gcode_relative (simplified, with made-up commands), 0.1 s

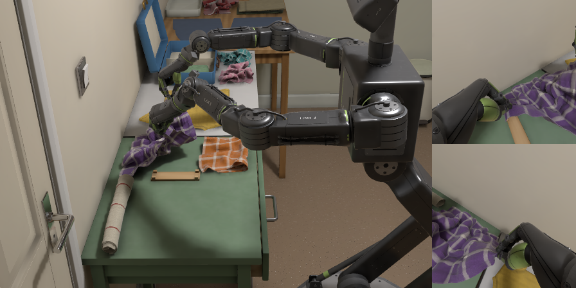R 651 -373 952, 4 11 -99, 100 1 4, 0, tips 15 39 124, 24 48 125, 6 48 124, -10 43 56, -22 42 51. L 647 -131 948, 7 -26 -96, -99 7 -9, 0, tips 15 -48 123, 25 -46 124, 6 -52 125, -10 -43 56, -22 -42 51. Base. Camera 398 1498 1828, 4 -87 -50, -100 -3 -3

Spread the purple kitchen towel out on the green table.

T1 G91 G1 X1.1 Y-3.5 Z19.4
T2 G91 G1 X0.5 Y7.1 Z19.6 A0.3 B-0.4 C0.2 S0.0
